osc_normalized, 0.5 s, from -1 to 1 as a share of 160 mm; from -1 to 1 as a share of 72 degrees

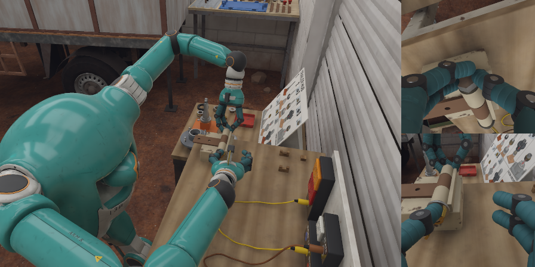R 408 219 86, -13 95 -28, 99 14 1, 54, tips 0 -37 146, 12 34 146, -12 34 147. L 346 377 64, 5 -34 -94, 97 -19 12, 4, tips 0 13 145, 12 -1 142, -12 -16 147. Base. Camera 562 -453 692, -29 74 -61, 93 37 0

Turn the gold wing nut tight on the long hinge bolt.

[-0.041, -0.002, -0.273, 0.000, 0.000, 0.000, 0.17, 0.000, 0.000, 0.000, 0.000, 0.000, 0.000, 0.000, 0.000, 0.000, 0.000, 0.000, 0.000, 0.000, 0.000, 0.000, 1.00, 0.000, 0.000, 0.000, 0.000, 0.000, 0.000, 0.000, 0.000, 0.000, 0.000, 0.000, 0.000]
